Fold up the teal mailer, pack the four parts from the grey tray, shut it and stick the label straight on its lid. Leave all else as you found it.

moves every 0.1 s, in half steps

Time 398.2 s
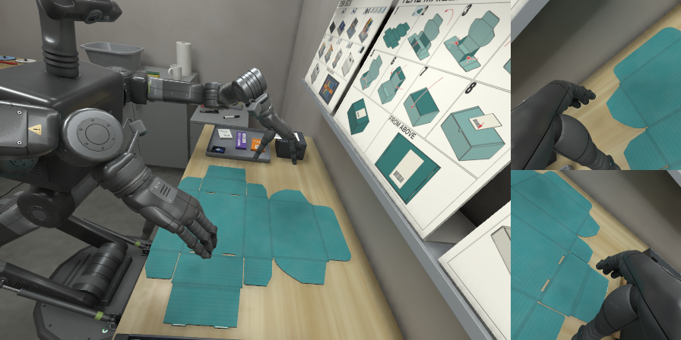C533 R477593326500600500600500497096t515488623i521606624m504606625r487607622l472604602e394522279 L529592407500600500400500503096t515512623i521394624m504394625r487393622l472396602e475573476

R499498501 L499498501
R497492503 L497492503
R497482503e498494496 L496482502e497498492
R496468502500500497500e497480494 L496468502499500499500e491492486
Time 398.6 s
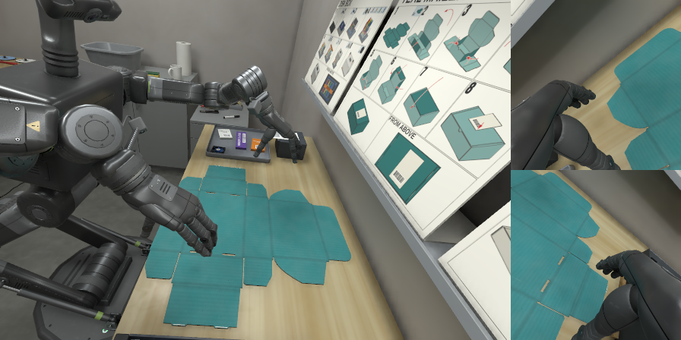C533 R477591326500600500600500497096t515488623i521606624m504606625r487607622l472604602e393522279 L529589407500600500400500503096t515512623i521394624m504394625r487393622l472396602e475573475

R496458502e500464494 L496456502e485480484
R496448502e500454497 L496446502500500497500e482468484
R496440502e499450501 L497440503e484460482
R499440501e497448503 L499440501e485458481
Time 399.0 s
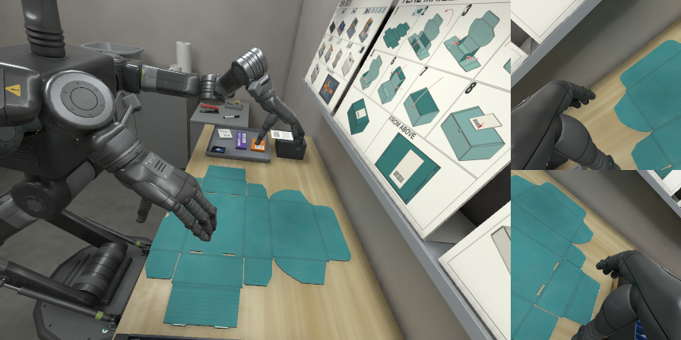C533 R477581326501600500600499497096t515488623i521606624m504606625r487607622l472604602e392513278 L528578407501600500400501503096t515512623i521394624m504394625r487393622l472396602e471567472

R499446501e499450504 L499448501e485460484
R499454501e501450501 L499456501e487462488
R499452501e500450503 L499454504e485458489
R499454501e501450501 L499454501500500500500e485458489
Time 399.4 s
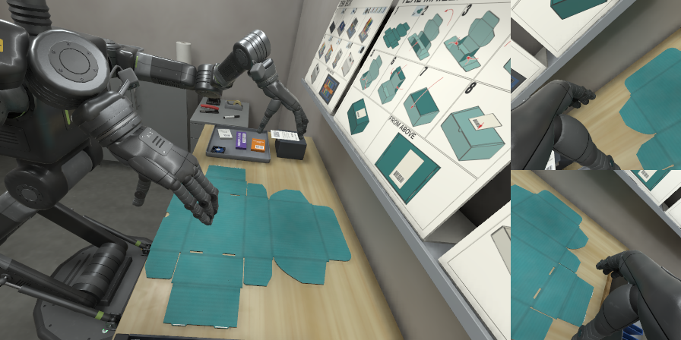C533 R477571326501600500600499497096t515488623i521606624m504606625r487607622l472604602e392503279 L528569407501600500400501503096t515512623i521394624m504394625r487393622l472396602e469559469

R499450501e500448503 L499452501e487456488
R497452503e500448503 L499452501e487458488
R500450503e500448503 L499452504e488458489
R500454503e503452503 L497454503e488460489
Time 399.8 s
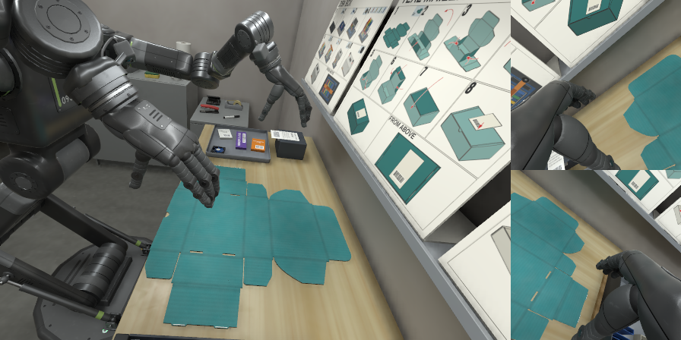C533 R477562326501600500600499497096t515488623i521606624m504606625r487607622l472604602e392493279 L528560407501600500400501503096t515512623i521394624m504394625r487393622l472396602e466550467

R500452503e501452501 L499454501e490458488
R499452501e500452503 L499452501500500500500e491458489
R499456501e501454501 L499458501e491462489
R497454503e501454501 L499456501e492464488
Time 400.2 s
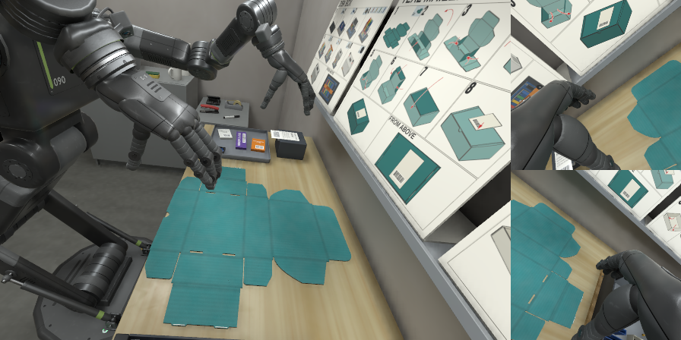C533 R477554326501600500600499497096t515488623i521606624m504606625r487607622l472604602e393483280 L528552407501600500400501503096t515512623i521394624m504394625r487393622l472396602e464542465

R497452503499500501500e501454501 L500454503e494464486
R499456501e503456500 L497458503e494468486
R499470501e507460498 L499470504e491474489
R499480501e506474497 L499482501499500501500e492488488
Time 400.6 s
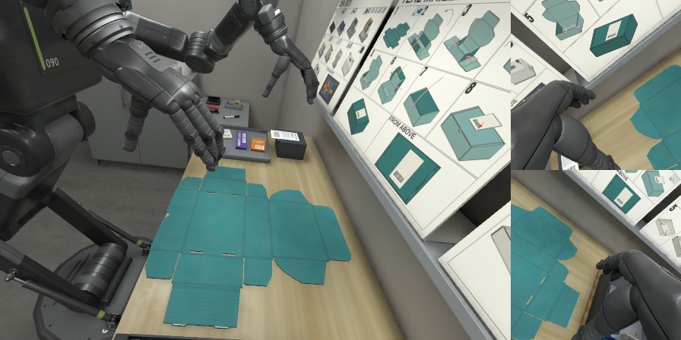C533 R477546326500600500600500497096t515488623i521606624m504606625r487607622l472604602e393474280 L529544407501600500400500503096t515512623i521394624m504394625r487393622l472396602e463536463

Le497500489
R497498503
hold
hold
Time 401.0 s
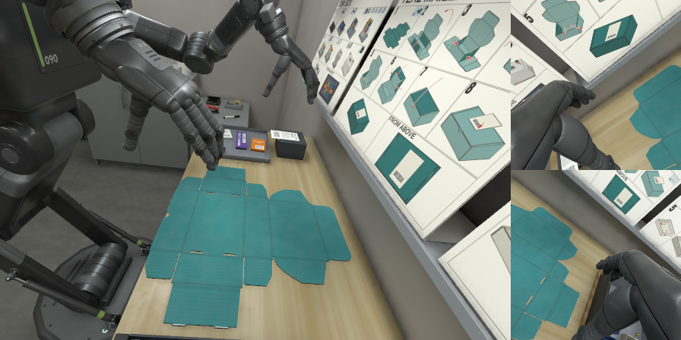C533 R477546326500600500600500497096t515488623i521606624m504606625r487607622l472604602e394473280 L529545407500600500400500503096t515512623i521394624m504394625r487393622l472396602e462536462

hold
hold
B495495501
B486485502
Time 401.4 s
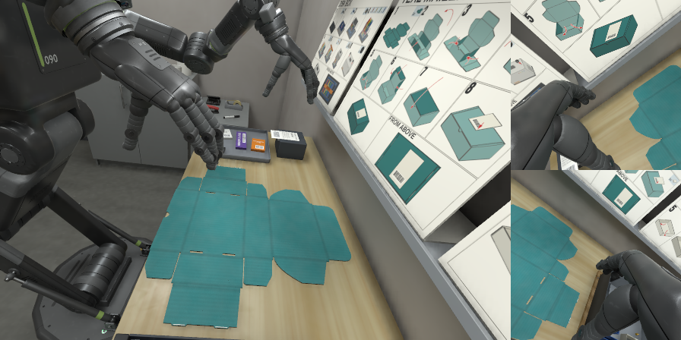C533 R477546326500600499600500497096t515488623i521606624m504606625r487607622l472604602e393473279 L529544407500600499400500503096t515512623i521394624m504394625r487393622l472396602e461536461

B475473503
B467464504
B462460505
B462460505
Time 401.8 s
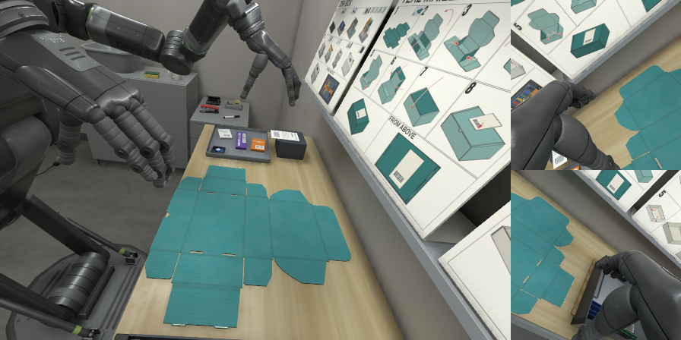C533 R462546311500600500600500499096t515488623i521606624m504606625r487607622l472604602e381473266 L512544392500600500400500502096t515512623i521394624m504394625r487393622l472396602e448536449

B466465504
B475474503
B487486502
hold
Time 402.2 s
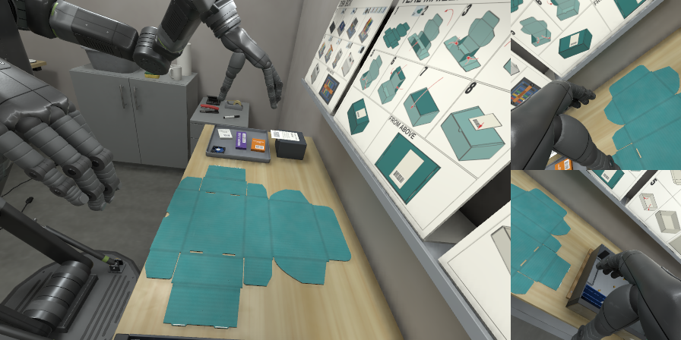C533 R453546302500600500600500500096t515488623i521606624m504606625r487607622l472604602e372472256 L503543384500600500400500501096t515512623i521394624m504394625r487393622l472396602e436536439

hold
hold
hold
hold
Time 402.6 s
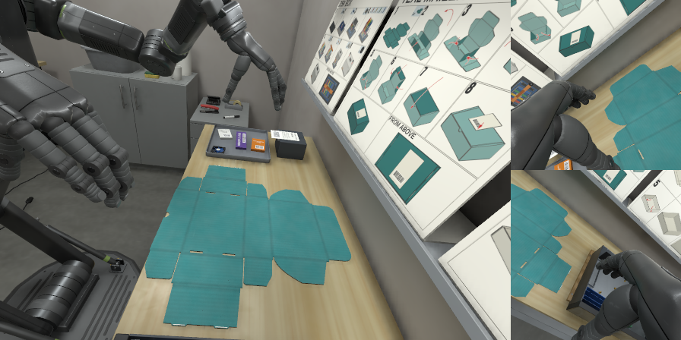C533 R455546304500600499600500499096t515488623i521606624m504606625r487607622l472604602e372473256 L505545386500600499400500500096t515512623i521394624m504394625r487393622l472396602e437536439

L491494495501500499500
hold
R500496506500500500500
hold
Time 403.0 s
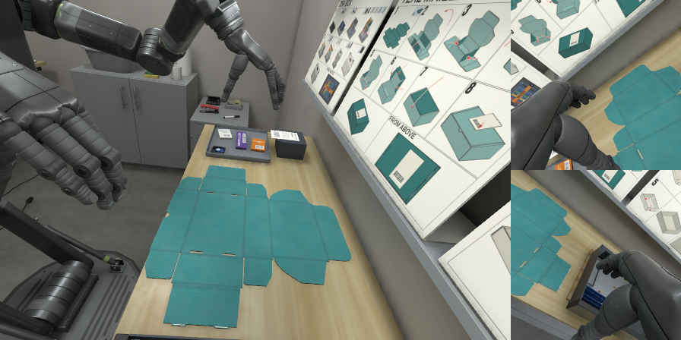C533 R455546303500600500600500499096t515488623i521606624m504606625r487607622l472604602e372473255 L504544385500600500400500501096t515512623i521394624m504394625r487393622l472396602e436536439

L499498504
hold
Lt507496501i500497499m500499500
Lt537474501i501491496m500491499r500496499
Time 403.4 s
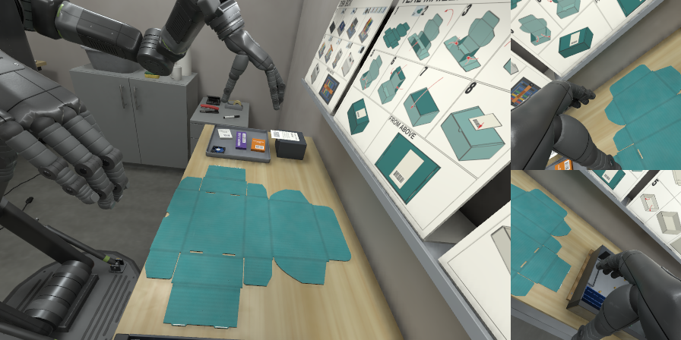C533 R455546303500600500600500499096t515488623i521606624m504606625r487607622l472604602e372473255 L504544385500600500400500500096t520510624i521393624m504393625r487393622l472396602e436536439

Lt558443487i503475486m500478495r498487495l497496497
Lt550418467i505470479m500461483r496472485l494491493
Lt510412453i505470475m500465479r496469480l490484486
Lt485439464i503484485r497479484l491484485
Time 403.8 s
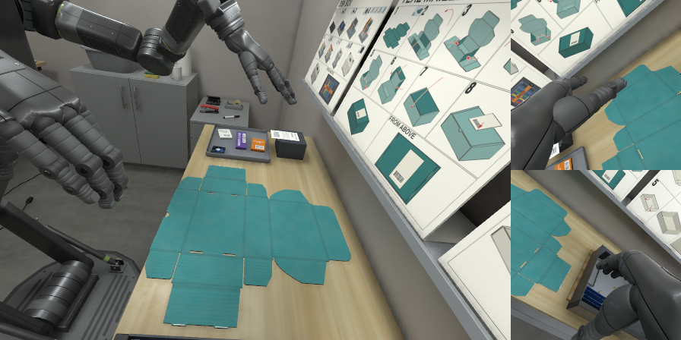C533 R455546303500600500600500499096t515488623i521606624m504606625r487607622l472604602e372473255 L504544385500600500400500500045t576417586i526361603m504352608r484362605l465386595e436536439

Li501495495m500491491l494492492
Lt489490495i501499499m501499499
Lt494502506i501510509m500523516r500512510l499501501
Lt491511513i502516513m501581519r503560521l503525513
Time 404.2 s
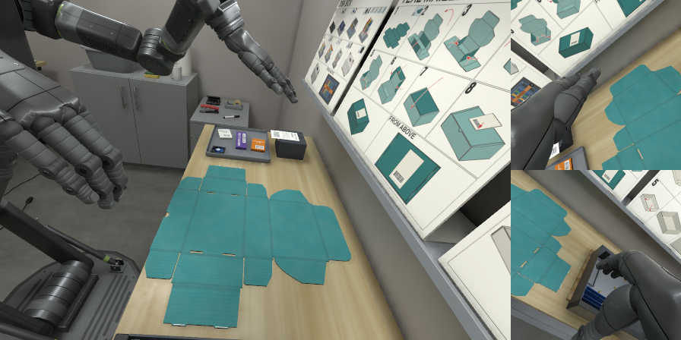C533 R455546303500600500600500499096t515488623i521606624m504606625r487607622l472604602e372473255 L504544385500600500400500500023t558401580i527364605m504363615r483365607l461383592e436536439

Lt483517516i502527519m501606480r507598493l511566505
Lt475518514m501581443r507586451l516577471
Lt477509506i501512507r505543440l511551452
Lt487505499i500507503r501507463l507515462
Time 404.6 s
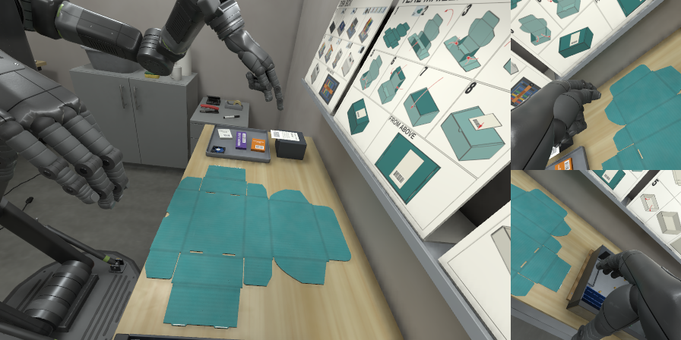C533 R455546303500600500600500499096t515488623i521606624m504606625r487607622l472604602e372473255 L504544385500600500400500500000t532414601i529387620m505460568r490463565l477464564e436536439

Lt496504495m500499493l503500487
Lt503506497r500500496l501499495
L499502504t501504500l500499496
L503520514t500503500l500499498
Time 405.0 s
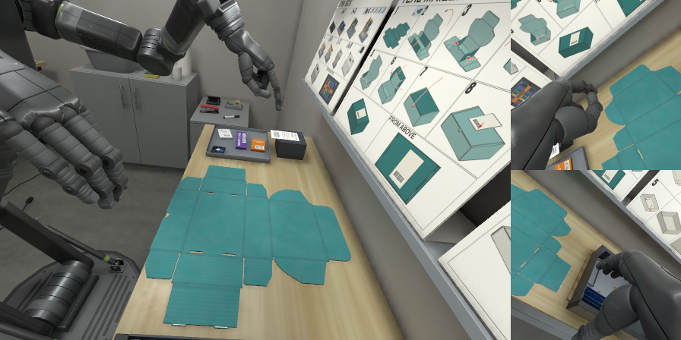C533 R455546303500600500600500499096t515488623i521606624m504606625r487607622l472604602e372473255 L504545385500600500400500501000t533420595i529390622m505459564r490463559l478462555e436536439

L510552531499498499500t499502500l500500499
L512588552
L510618569500496497500
L504640582503498497500
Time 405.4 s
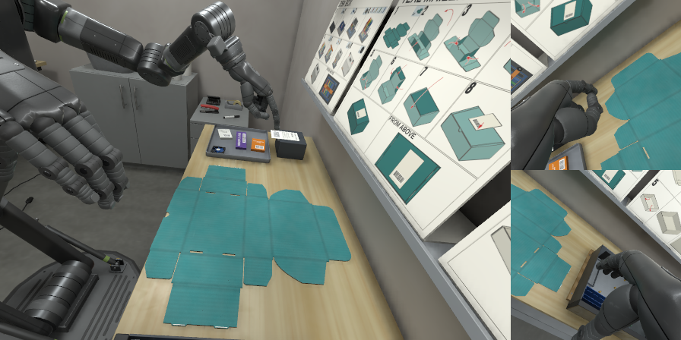C533 R455546303500600500600500499096t515488623i521606624m504606625r487607622l472604602e372473255 L507560394501600500400501499000t533422595i529390622m505459564r490463558l478462555e433546446

L492654588506498497500
L480654590506500497500e432590565
L468642585506502497500e428582561
L462622574507504498500
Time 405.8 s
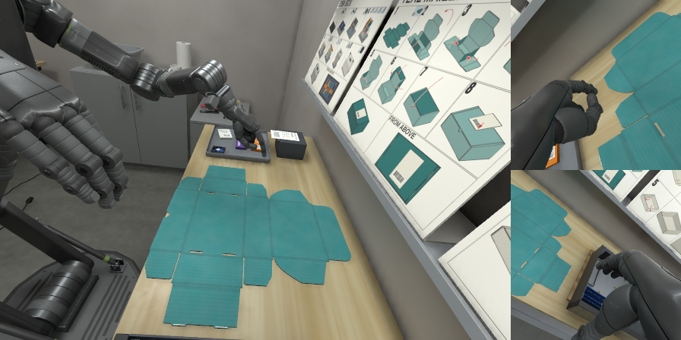C533 R455546303500600500600500500096t515488623i521606624m504606625r487607622l472604602e372473255 L503593413503600504400503499000t533422595i529390622m505459564r490463558l478463555e420563459

L463594558507504498500
L472562539
L484530521
L493508507501500499500
